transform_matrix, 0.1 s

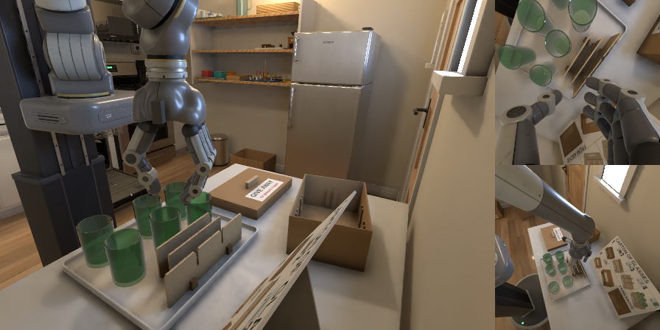R 474 -204 218, -1 0 -100, 95 32 -1, 39, tips 0 -40 176, 30 22 178, 0 22 178, -30 22 178. Base. Camera 729 -565 421, -30 88 -36, 94 33 1
matrix: -0.325 0.946 -0.007 0.474 0.946 0.325 -0.004 -0.204 -0.002 -0.007 -1.000 0.218; gripper: 0.039; thumb: 0.000 -0.040 0.176; index: 0.030 0.022 0.178; middle: 0.000 0.022 0.178; ring: -0.030 0.022 0.178
base: 0.000 0.000 0.000

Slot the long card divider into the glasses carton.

matrix: -0.156 0.988 0.001 0.487 0.988 0.156 -0.006 -0.183 -0.006 0.000 -1.000 0.196; gripper: 0.023; thumb: 0.000 -0.028 0.176; index: 0.030 0.017 0.178; middle: 0.000 0.017 0.178; ring: -0.030 0.017 0.178
